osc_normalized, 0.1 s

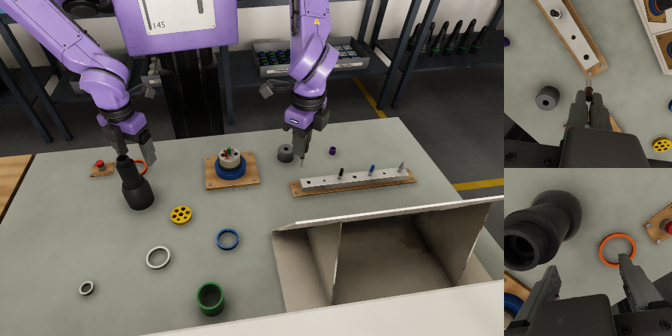R 456 -165 91, 0 0 -100, -58 -82 0, 74. L 573 215 130, 1 0 -100, 66 -75 1, 7. Base. Camera 1044 -5 601, -67 15 -72, 23 97 -2

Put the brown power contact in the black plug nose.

[0.000, 0.000, 0.000, 0.000, 0.000, 0.000, -0.58, -0.063, -0.109, 0.047, 0.014, 0.003, 0.015, 0.99, 0.000, 0.000, 0.000]
